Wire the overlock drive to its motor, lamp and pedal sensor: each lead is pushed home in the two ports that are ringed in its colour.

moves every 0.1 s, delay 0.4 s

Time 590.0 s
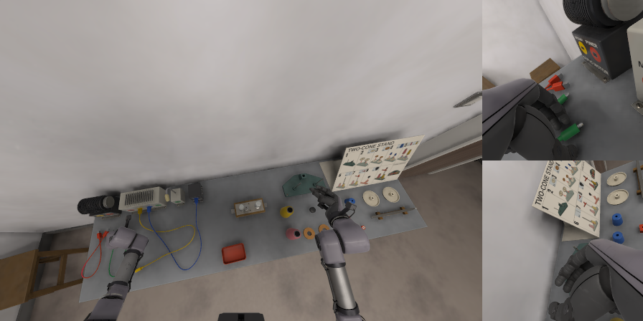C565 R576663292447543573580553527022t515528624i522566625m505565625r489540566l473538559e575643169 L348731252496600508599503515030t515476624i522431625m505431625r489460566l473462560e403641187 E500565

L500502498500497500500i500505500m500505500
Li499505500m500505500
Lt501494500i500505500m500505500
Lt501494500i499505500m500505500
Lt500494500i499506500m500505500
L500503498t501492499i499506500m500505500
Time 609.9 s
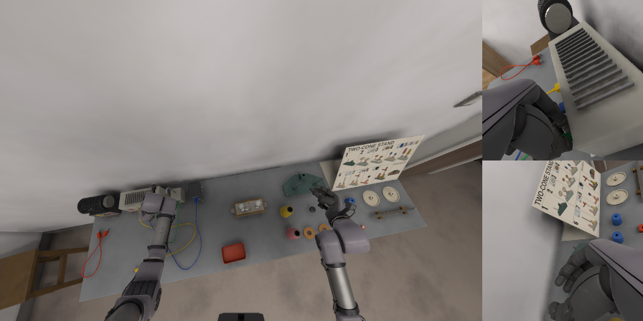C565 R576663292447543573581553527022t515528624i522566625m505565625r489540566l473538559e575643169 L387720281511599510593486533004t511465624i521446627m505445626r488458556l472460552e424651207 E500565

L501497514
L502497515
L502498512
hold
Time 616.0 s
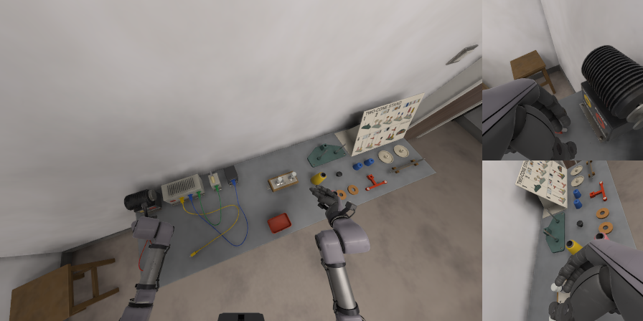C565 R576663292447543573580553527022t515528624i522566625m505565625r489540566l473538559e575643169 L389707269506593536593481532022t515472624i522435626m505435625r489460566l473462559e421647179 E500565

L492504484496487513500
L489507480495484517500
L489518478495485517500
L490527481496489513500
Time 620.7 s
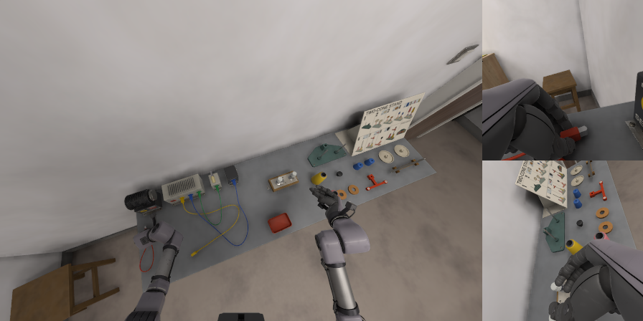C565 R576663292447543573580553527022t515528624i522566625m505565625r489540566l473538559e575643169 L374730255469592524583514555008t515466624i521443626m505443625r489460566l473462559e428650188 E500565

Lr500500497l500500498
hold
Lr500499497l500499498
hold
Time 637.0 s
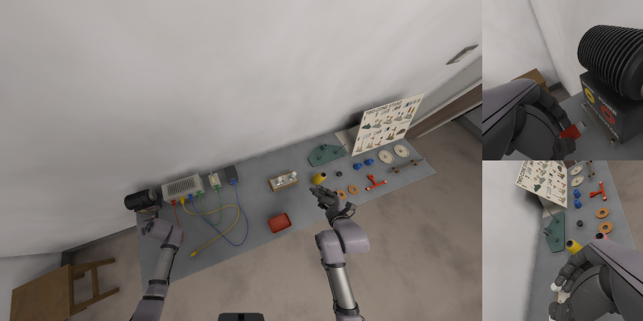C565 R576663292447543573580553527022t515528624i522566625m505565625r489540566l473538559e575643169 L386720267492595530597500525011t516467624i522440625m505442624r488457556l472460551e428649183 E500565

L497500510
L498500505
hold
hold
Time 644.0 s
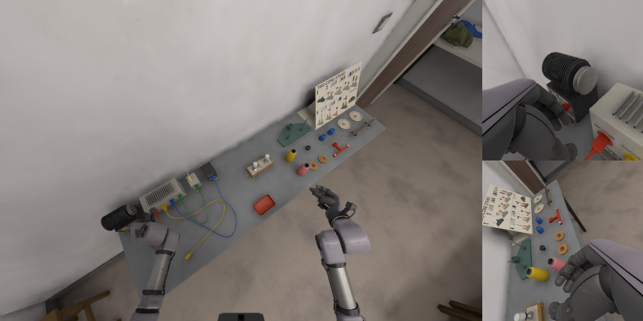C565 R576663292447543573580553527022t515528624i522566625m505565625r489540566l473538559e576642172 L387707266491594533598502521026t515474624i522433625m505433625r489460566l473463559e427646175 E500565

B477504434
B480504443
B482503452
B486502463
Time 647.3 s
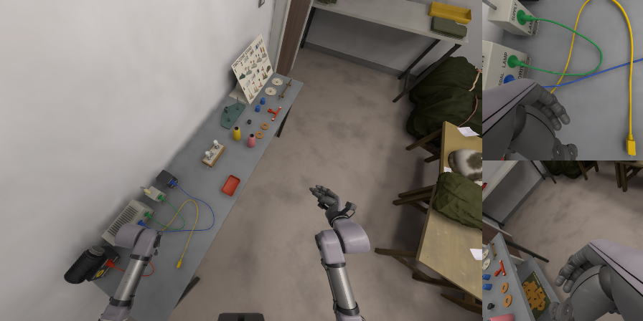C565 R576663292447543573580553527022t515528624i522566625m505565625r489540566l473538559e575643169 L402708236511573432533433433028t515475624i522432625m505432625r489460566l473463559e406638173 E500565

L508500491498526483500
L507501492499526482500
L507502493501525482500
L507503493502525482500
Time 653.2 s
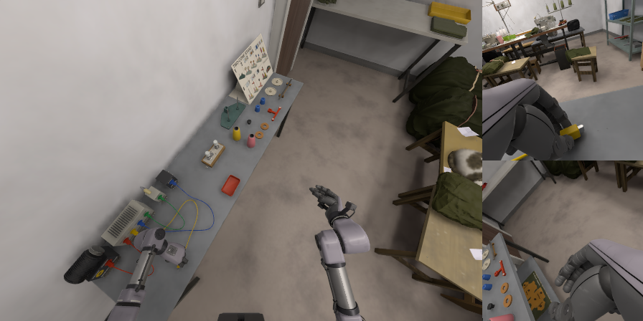C565 R576663292447543573581553527022t515528624i522566625m505565625r489540566l473538559e575643169 L423730220499594465404509526006t515464624i521442625m505443625r488459558l473462553e413644181 E500565

L500494499502502501500
L500486499505505503500
L500476498508507504500t504470486i499517493m500516492r500499500l500499500
L501469498510509504500t503477491i499513495m500513494l500499499
L501467497511510505500t503475489i499514494
L501468498510509505500t504471487i499516493m500515492
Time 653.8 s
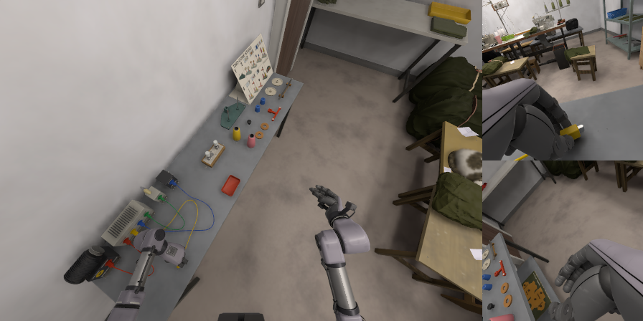C565 R576663292447543573580553527022t515528624i522566625m505565625r489540566l473538559e575643169 L423728220498595467404507528006t515464624i521442625m505443625r488458556l472461551e413644180 E500565

L501476498508507503500t505468484i499518492m500517491
L500484499505505502500t505466483m500518490
L500493500502502501500l500500501
Lt504473488i499515494m500514493
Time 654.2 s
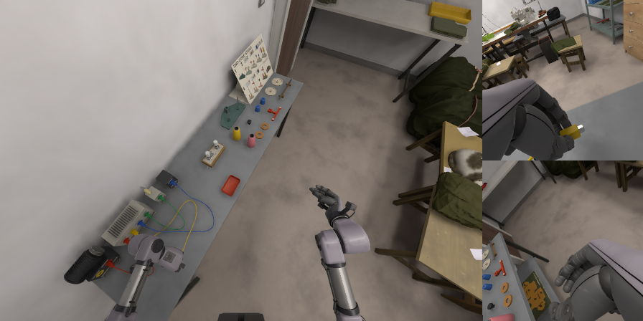C565 R576663292447543573580553527022t515528624i522566625m505565625r489540566l473538559e575643169 L423716219488598483409496541006t515464624i521442625m505443625r488457556l472460550e411638169 E500565

L500500500t503477491i499513495m500512494
hold
Lt503476490
hold
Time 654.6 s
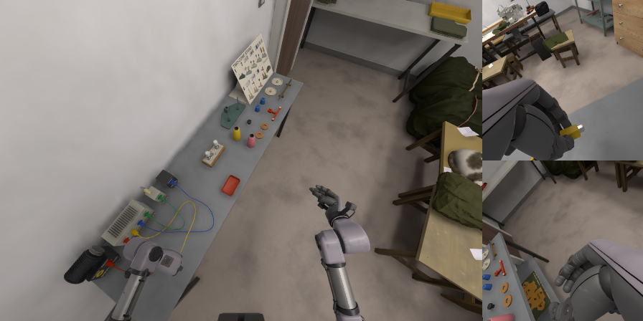C565 R576663292447543573580553527022t515528624i522566625m505565625r489540566l473538559e575643169 L423710219485598490411491545006t515464624i521442625m505443625r488457556l472460551e409635163 E500565

B502501504
B508503514
B516506528
B524509543
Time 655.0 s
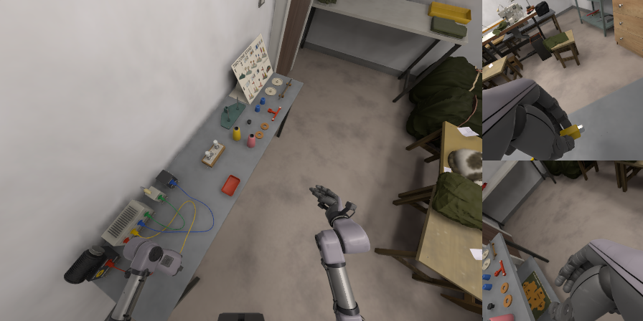C565 R576663292447543573581553527022t515528624i522566625m505565625r489540566l473538559e575643169 L423710219485598490411491545006t515464624i521442625m505443625r488457556l472460551e409635163 E500565

B531512555
B536515564
B539516570
B541517574
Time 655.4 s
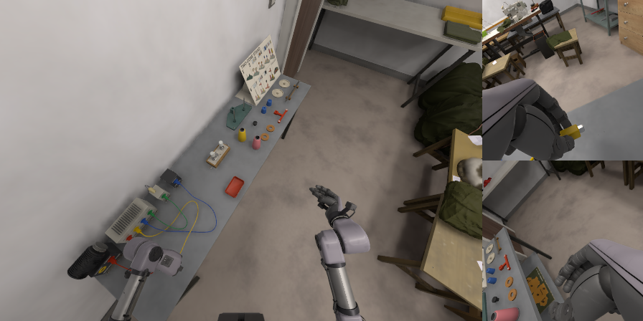C565 R576663292447543573581553527022t515528624i522566625m505565625r489540566l473538559e575643166 L423710219485598490411491545006t515464624i521442625m505443625r488457556l472460551e409635163 E500565

B542517575
B540517571
B535515564
B530513555
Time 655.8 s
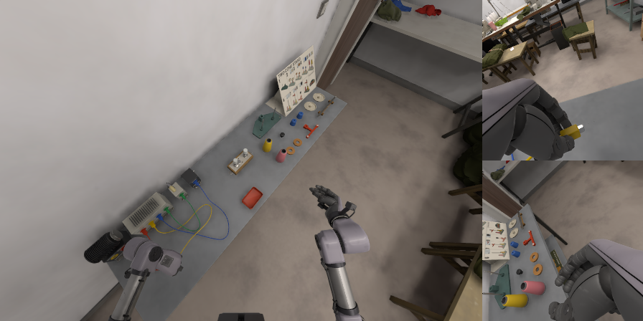C565 R576663292447543573581553527022t515528624i522566625m505565625r489540566l473538559e575643164 L423710219485598490411491545006t515464624i521442625m505443625r488457556l472460551e409635164 E500565

B523509541
B515506527
B507503513
hold
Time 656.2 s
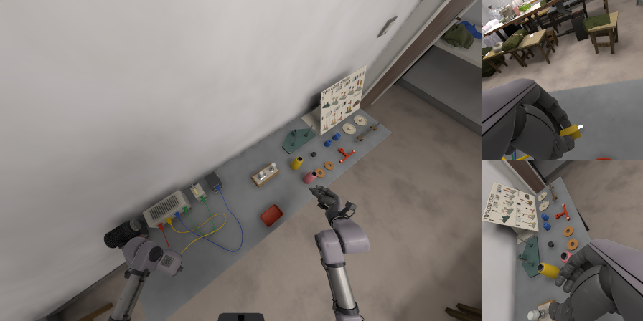C565 R576663292447543573581553527022t515528624i522566625m505565625r489540566l473538559e575643165 L423710220485598490411491545006t515464624i521442625m505443625r488457556l472460551e409635163 E500565

hold
hold
hold
hold
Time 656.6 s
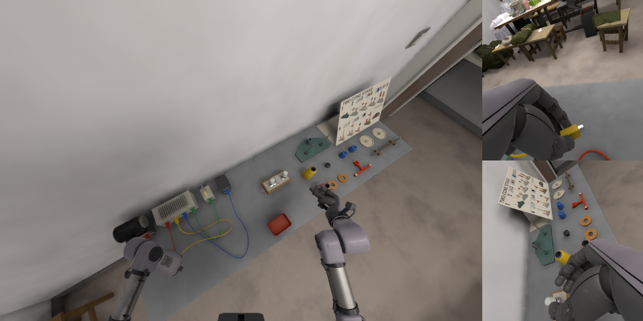C565 R576663292447543573581553527022t515528624i522566625m505565625r489540566l473538559e575643169 L423710219485598490411491545006t515464624i521442625m505443625r488457556l472460551e409635163 E500565

hold
L502500498497495500500
L504500495494490500500
L505501491490484499500
L507501488487479498500
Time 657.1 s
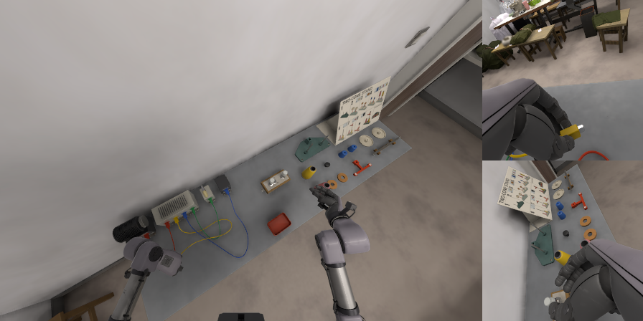C565 R576663292447543573580553527022t515528624i522566625m505565625r489540566l473538559e575643169 L423710219485598490411491545006t515464624i521442625m505443625r488457556l472460551e409635163 E500565

L508501486485475498500t503475490i499515494m500513493
L508502486484473499500
L508502487483473499500t503471487i499516493m500515492
L507501489483473498500t504468485i499518492m500516491
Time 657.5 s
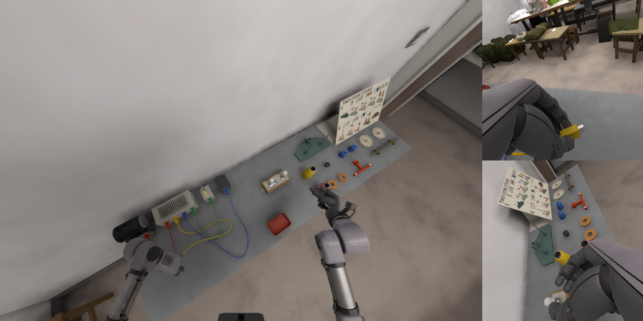C565 R576663292447543573581553527022t515528624i522566625m505565625r489540566l473538559e575643169 L425710216488597477405495530006t515464624i521442625m505443625r488457556l472460551e407634164 E500565

L505501490483474499500t505466483m500517490
L503501491482473499500t504470486i499517493m500516492
L503501494481474499500t504471487i499516493m500515492
L502500496481475499500t504475490i499514494m500513494l500500499
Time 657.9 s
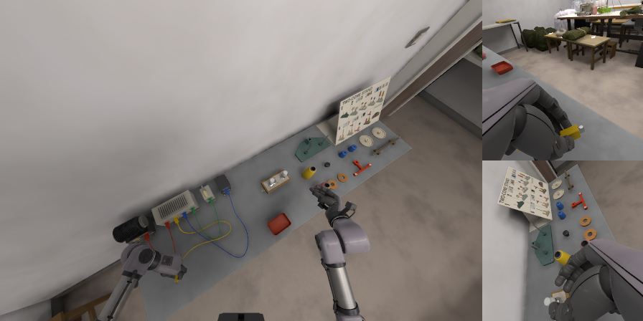C565 R576663292447543573580553527022t515528624i522566625m505565625r489540566l473538559e575643169 L429710210503588452400499492006t515464624i521443625m505444625r488457556l472460551e400630164 E500565

L501500497481474499500t503477490i499513494
L499500498481475500500
L498500500481476500500m500512493
L497500501481475499500
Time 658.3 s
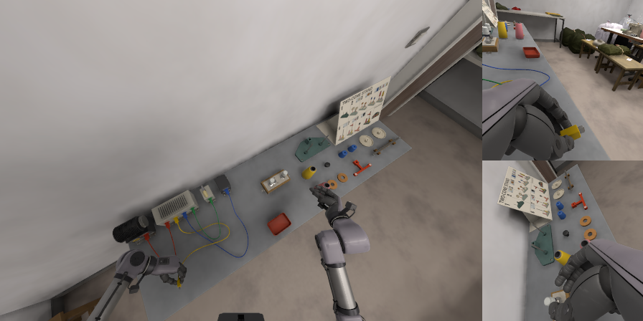C565 R576663292447543573580553527022t515528624i522566625m505565625r489540566l473538559e575643169 L431710206526572436411493456006t515464624i521443625m505444625r488457556l472460551e394626164 E500565

L494500502481475499500
L492500502480475499500
L491501504480476498500
L489501506480475498500
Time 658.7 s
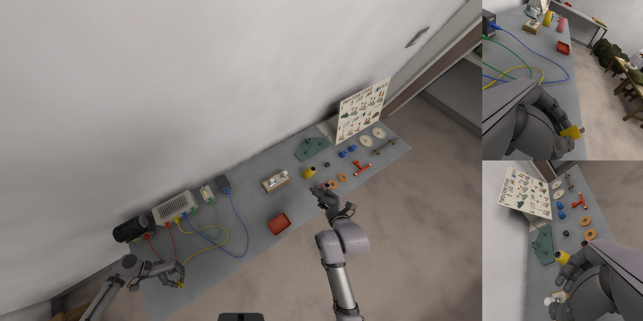C565 R576663292447543573580553527022t515528624i522566625m505565625r489540566l473538559e575643169 L432709205551553432432477431006t515465624i521443624m505444625r488457556l472460550e390623165 E500565

L487501507481475499500
L485501507480475499500
L484501508481476498500
L483501510481476497500
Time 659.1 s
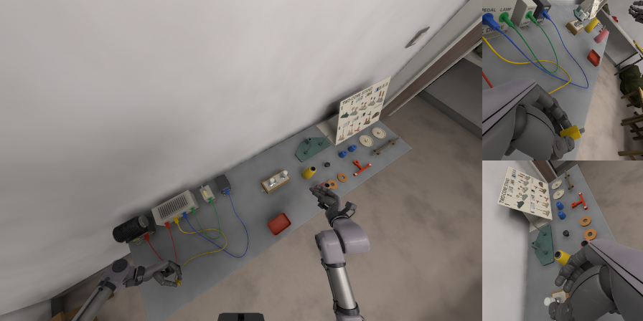C565 R576663292447543573580553527022t515528624i522566625m505565625r489540566l473538559e575643169 L429709207575533443459455421006t515465624i521443624m505444625r488457556l472460550e387620166 E500565

L480501510481475497500
L478501509481474497500
L476502508482474497500
L475503508482474497500
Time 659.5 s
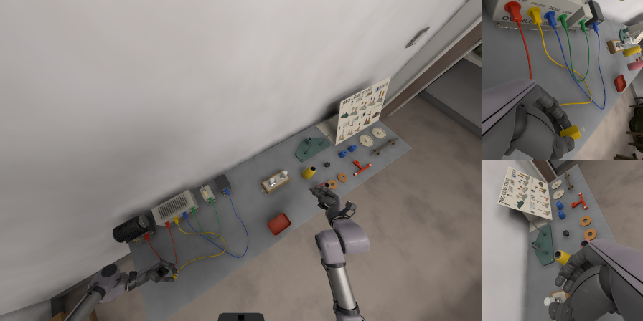C565 R576663292447543573580553527022t515528624i522566625m505565625r489540566l473538559e575643169 L424708211593517467486433427006t515465624i521443624m505444625r488457556l472460550e383616166 E500565

L473503508483474497500
L471503507483474496500
L468503506484474496500
L466503507484473496500
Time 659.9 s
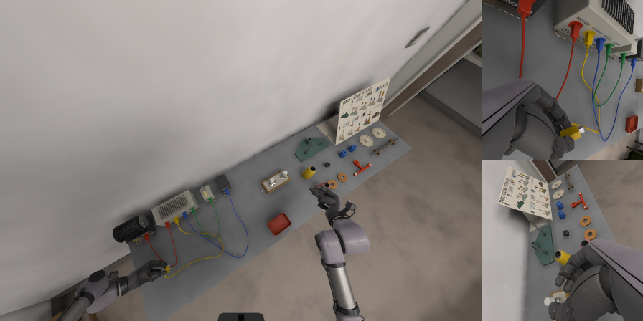C565 R576663292447543573580553527022t515528624i522566625m505565625r489540566l473538559e575643169 L414709217600508501507415447006t515465624i521443624m505444625r488457556l472460550e380613167 E500565

L465503507484473496500
L464504507485472495500
L463505508485472495500
L464507509486474495500
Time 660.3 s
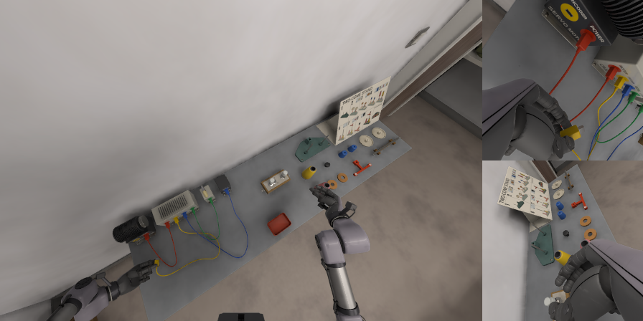C565 R576663292447543573580553527022t515528624i522566625m505565625r489540566l473538559e575643169 L401710222593507537518405475006t515465624i521443624m505444625r488457556l472460550e377609168 E500565

L467511511491480496500
L470517514496486496500t504474489i499514494m500512494l500500501
L478522517502496497500t504471487i499516493m500514493
L486522517507503499500t505467485i499517492m500516492
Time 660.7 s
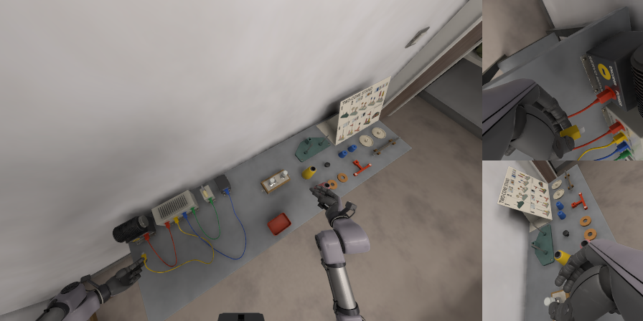C565 R576663292447543573580553527022t515528624i522566625m505565625r489540566l473538559e575643169 L385712226572514568515401504006t515465624i521443624m505444625r488457556l472460550e373605170 E500565

L492514516506504500500t505466484i499518492m500516491
L494506513502502500500t505469486i499517493m500515492
L495501506t504473488i499515493m500514492
Lt503477491i499513494m500512494
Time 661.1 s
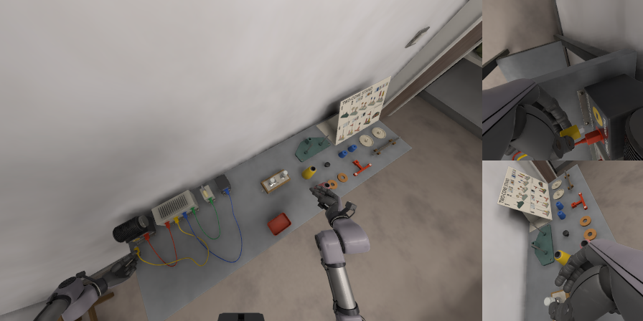C565 R576663292447543573581553527022t515528624i522566625m505565625r489540566l473538559e575643169 L373720233562512578508401509006t515465624i521443624m505444625r488457556l472460551e377614174 E500565

hold
hold
L498500502501500500500
L497500504501501500500
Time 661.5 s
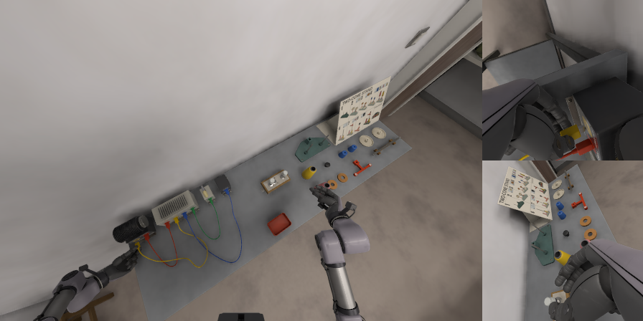C565 R576663292447543573581553527022t515528624i522566625m505565625r489540566l473538559e575643169 L371722237564509576508400505006t515465624i521443625m505444625r488457556l472460551e380622182 E500565

L497500505
L498500505
L497499505
L496498506t505472488i499514494m500513493
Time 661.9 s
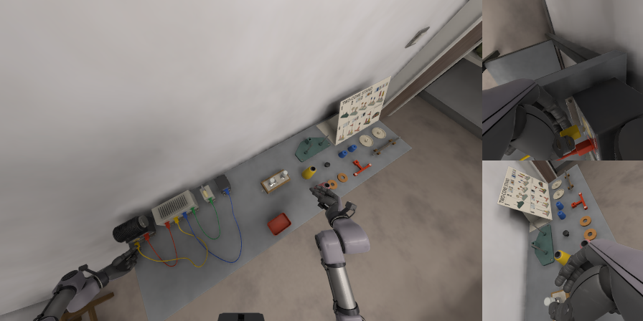C565 R576663292447543573581553527022t515528624i522566625m505565625r489540566l473538559e575643169 L370722237564509576509400504006t515465624i521443624m505444625r488457556l472460551e380622182 E500565

L496498506t506468485i499516493m500515492
Lt506465483i499517492m500517491
hold
Lt507466483
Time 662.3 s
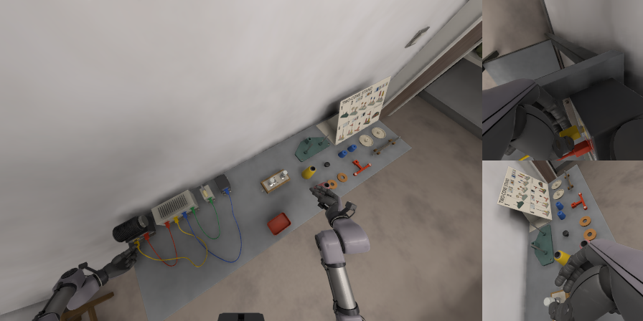C565 R576663292447543573581553527022t515528624i522566625m505565625r489540566l473538559e575643169 L370722239565509575508400504007t514465624i521444624m505444625r488457556l472460551e380623184 E500565

L497498505
L499498503
L500498500
L501499497
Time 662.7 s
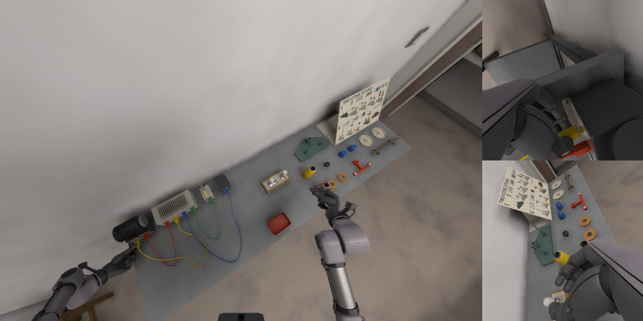C565 R576663291447543573581553527022t515528624i522566625m505565625r489540566l473538559e575643169 L370722239565509575508400504006t514465624i521444624m505444625r488457556l472460551e380623184 E500565

L501501496
Lt505469486i499517493m500515492
Lt504476491i499513495m500512494l500500499
hold
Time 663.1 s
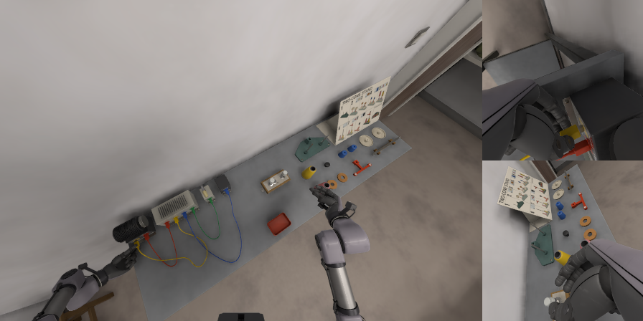C565 R576663292447543573580553527022t515528624i522566625m505565625r489540566l473538559e575643169 L370722238565509576509400504006t515464624i521443624m505444625r488457556l472460551e380622183 E500565

hold
L499500501501500501500t503476490
L497499503502501501500
L496499506
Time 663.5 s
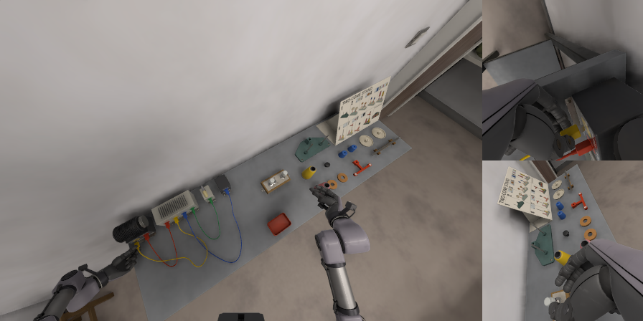C565 R576663292447543573581553527022t515528624i522566625m505565625r489540566l473538559e575643169 L370722237565509576509400504006t516465624i521443625m505444625r488457556l472460551e380623183 E500565

L497498507
L498498506t504474489i499514494m500512493l500500501
Lt505470487i499516493m500514492
Lt505467484i499517492m500516491
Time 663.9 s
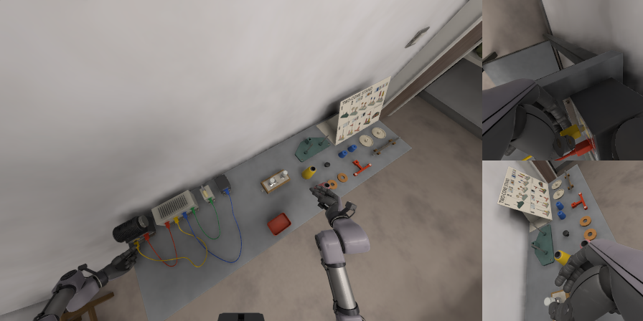C565 R576663292447543573581553527022t515528624i522566625m505565625r489540566l473538559e575643169 L370722238565508575510400502006t516465624i521443625m505444625r488457556l472460550e380623183 E500565

Lt506466483i499518492
hold
L500498502
L502498499
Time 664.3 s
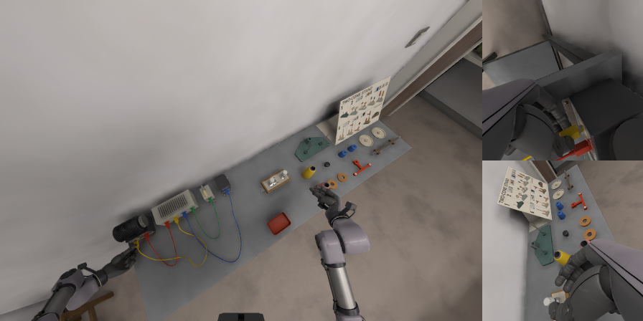C565 R576663292447543573581553527022t515528624i522566625m505565625r489540566l473538559e575643169 L369722238566508575509400503006t515465624i521443624m505444625r488457556l472460551e380623184 E500565

L503501498
L503504498t504469486i499517492m500515492
L503503498t503477490i499514494m500512494l500500499
hold
hold
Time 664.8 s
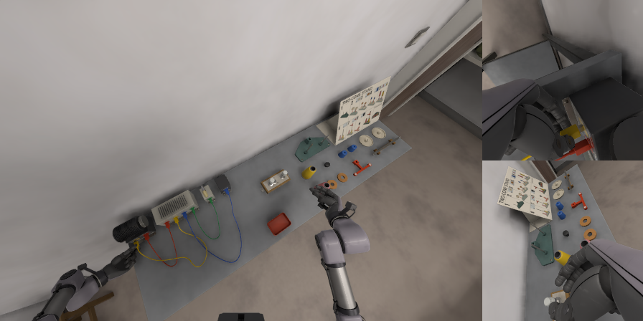C565 R576663292447543573580553527022t515528624i522566625m505565625r489540566l473538559e575643169 L370721238565508575509400502006t516464624i521443625m505444625r488457556l472460551e380623183 E500565

Lt503476490m500511494
L500500501
L499500502501500500500
L498500503
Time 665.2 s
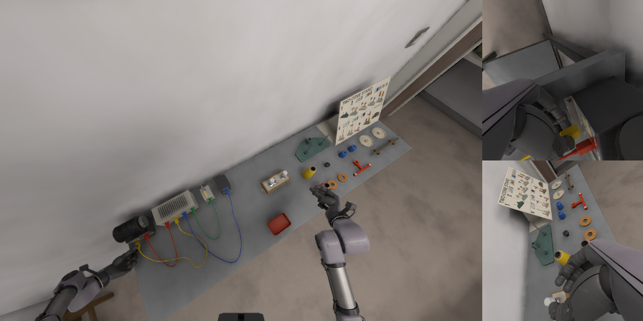C565 R576663292447543573581553527022t515528624i522566625m505565625r489540566l473538559e575643169 L371722237565508575509400502006t515465624i521443624m505444625r488457556l472460550e381623183 E500565

L498500504501500500500
L498500504
L497499505l500500501
L497498505t503474489m500512494
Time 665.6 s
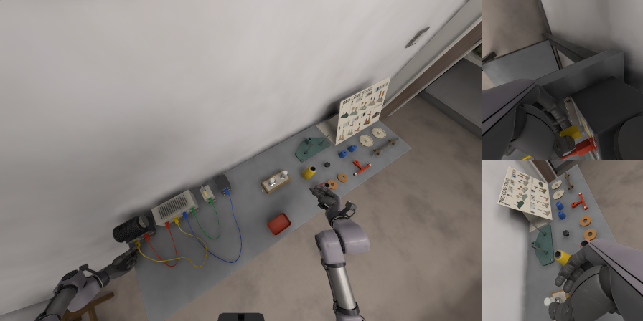C565 R576663292447543573581553527022t515528624i522566625m505565625r489540566l473538559e575643169 L371722238565507575510400501006t515465624i521443624m505444625r488457556l472460550e381624183 E500565

L497498505t504471487i499516493m500514493
Lt505467485i499518492m500515492
Lt505466483m500516491
Li499519491
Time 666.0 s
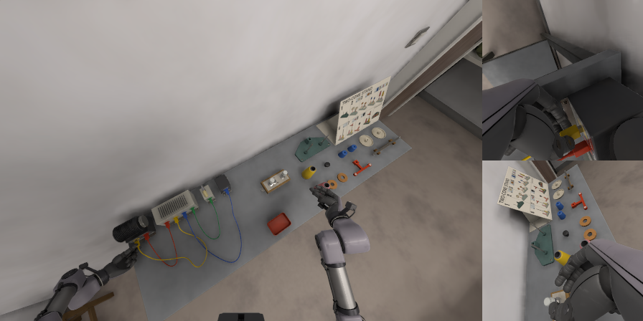C565 R576663292447543573581553527022t515528624i522566625m505565625r489540566l473538559e575643169 L370722239565507575509400501006t515465624i521443624m505444625r488457556l472460551e381624185 E500565

L498498505501500501500
L497497507
L495496510
L494496513
L493495514
L493496513
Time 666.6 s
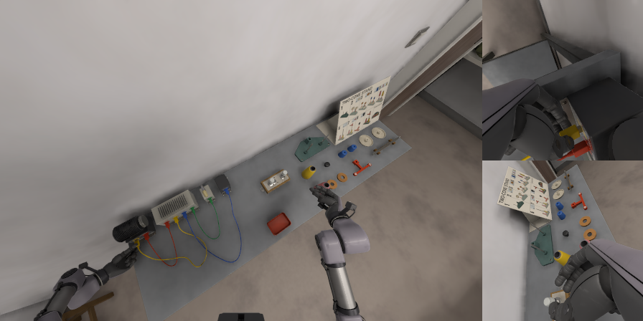C565 R576663292447543573581553527022t515528624i522566625m505565625r489540566l473538559e575643169 L370722239566507575510400501006t515465624i521443624m505444625r488457556l472460551e381624185 E500565

hold
Lt505465482i499517493
L494495509
L495494510
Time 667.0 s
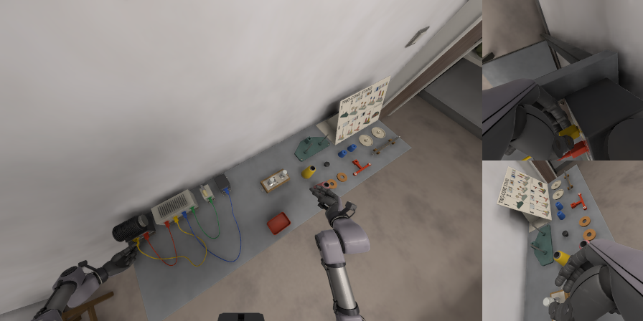C565 R576663291447543573581553527022t515528624i522566625m505565625r489540566l473538559e575642169 L369722241566507575510400501006t515464624i521443625m505444625r488457556l472460551e380624186 E500565

L496493510
L496494511
L497497511
L498499507
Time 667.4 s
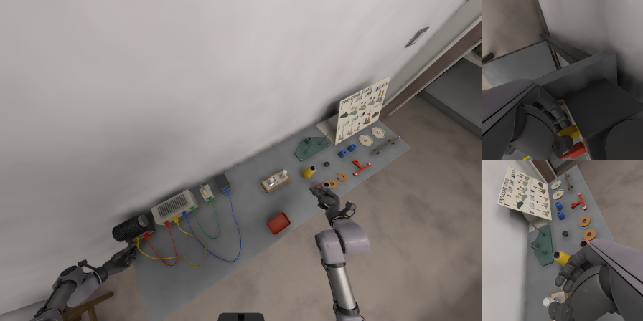C565 R576663291447543573581553527022t515528624i522566625m505565625r489540566l473538559e575642169 L369722241566507575510400501006t514464623i521442625m505443625r488457556l472460551e380624187 E500565

L499500503
L500501500
L501502499
hold
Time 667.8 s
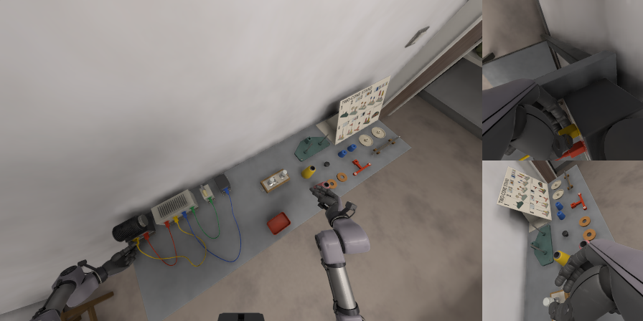C565 R576663291447543573581553527022t515528624i522566625m505565625r489540566l473538559e575642169 L369722241566508575510401502006t514462623i521441625m505442625r488457556l472460551e380624186 E500565

hold
hold
L499500501t502482493i499509497m500509496
L499500502t499500500i500501500m500501500
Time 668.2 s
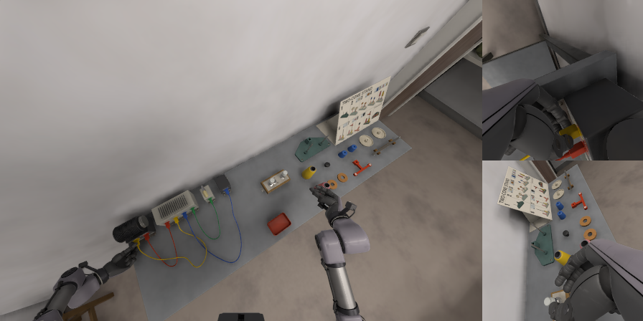C565 R576663292447543573580553527022t515528624i522566625m505565625r489540566l473538559e575643169 L369722240566507575510400501006t514463623i521442625m505443625r488457556l472460551e381624186 E500565

Lt500501500i500499500m500499500
L500500501
Lt500500499i500499499m500499499
L500500499i500499500m500499500
L496500494500501500500t500504500i500495500m500494500
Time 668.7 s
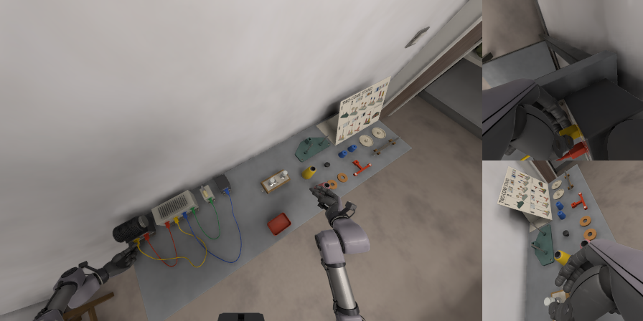C565 R576663292447543573581553527022t515528624i522566625m505565625r489540566l473538559e575643169 L369722240565507575510400500007t514464624i521441625m505442625r488457556l472460551e381625186 E500565

L493499487500502500500t501507500i501494500m500491500r500502504l500501504
L491495479500503500500t501506501m500490500r500501505
L492490472500505500500t501503500i500498500m500490500r500501505l500501504
L497480469500507500500t500500501m500493501r500501506l500501504
